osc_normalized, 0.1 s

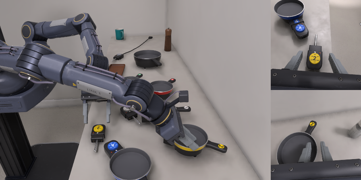R 765 -525 897, 69 -5 -72, -8 -100 0, 24. L 459 -372 882, 0 -70 -71, -100 0 1, 70. Camera 599 -996 1335, 1 88 -47, 100 -3 -4

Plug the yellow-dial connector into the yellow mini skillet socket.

[-0.001, -0.003, -0.030, 0.000, 0.000, 0.000, 0.56, 0.002, -0.001, -0.067, 0.000, 0.000, 0.000, -0.27]
